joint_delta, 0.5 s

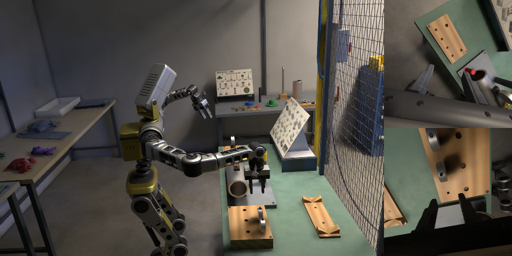R joints 86 54 -83 69 -92 92 111, 523 -399 965, 0 2 -100, -99 13 0, 42. L joints 107 84 -83 125 -90 91 -101, 392 340 1099, 41 0 -91, 55 -80 25, 56. Torso joints 422. Base. Camera 202 -1639 1775, 4 94 -35, 99 -8 -10

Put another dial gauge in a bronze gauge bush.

R405488487402484389416500 B500500500
